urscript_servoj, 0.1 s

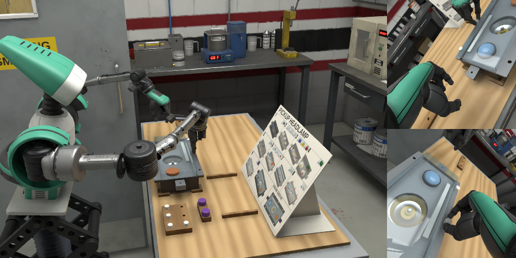R joints 99 19 -82 72 109 -67 -37, 551 61 104, 0 -1 -100, 4 100 -1, 4, tips 16 33 124, 16 59 125, 7 45 62, -10 43 56, -22 42 51. L joints 76 94 -53 122 98 -63 0, 449 318 137, 1 0 -100, -87 49 -1, 22, tips 15 -21 124, 15 -73 125, 6 -43 74, -10 -40 66, -21 -39 59. Torso joints 209. Base. Camera 348 -1269 773, 14 91 -40, 99 -17 -3
servoj([1.7344, 0.3234, -1.4289, 1.2582, 1.8939, -1.1779, -0.6519]) # right
rq_move(245) # right
set_thumb([0.016, 0.033, 0.124]) # right
set_index([0.016, 0.059, 0.125]) # right
set_middle([0.007, 0.045, 0.062]) # right
set_ring([-0.010, 0.043, 0.056]) # right
set_little([-0.022, 0.042, 0.051]) # right
servoj([1.3181, 1.6400, -0.9266, 2.1262, 1.7173, -1.0912, -0.0067]) # left
rq_move(197) # left
set_thumb([0.015, -0.021, 0.124]) # left
set_index([0.015, -0.073, 0.125]) # left
set_middle([0.006, -0.043, 0.074]) # left
set_ring([-0.010, -0.040, 0.066]) # left
set_little([-0.021, -0.039, 0.059]) # left
set_torso([0.209])
set_base([0.000, 0.000, 0.0000])

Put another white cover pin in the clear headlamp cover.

servoj([1.7281, 0.3230, -1.4312, 1.2577, 1.8911, -1.1741, -0.6544]) # right
rq_move(255) # right
set_thumb([0.017, 0.045, 0.120]) # right
set_index([0.018, 0.048, 0.121]) # right
set_ring([-0.010, 0.044, 0.055]) # right
set_little([-0.021, 0.041, 0.051]) # right
servoj([1.3182, 1.6385, -0.9262, 2.1249, 1.7170, -1.0922, -0.0066]) # left
set_little([-0.021, -0.039, 0.060]) # left
set_base([0.000, 0.000, -0.0002])
